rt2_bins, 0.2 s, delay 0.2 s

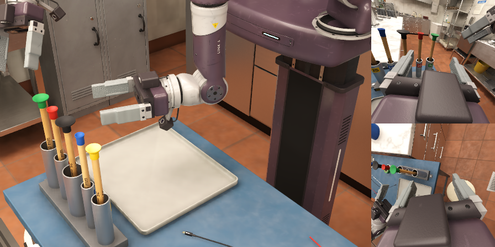R 641 -191 1095, 45 43 -78, 36 -89 -28, 94. L 550 0 1055, 93 -36 -1, -36 -93 0, 94. Base. Camera 922 736 1554, -51 -65 -56, -78 62 -1

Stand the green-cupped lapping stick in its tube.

0 128 128 128 128 128 128 0 128 128 128 128 128 128 0 128 128 128
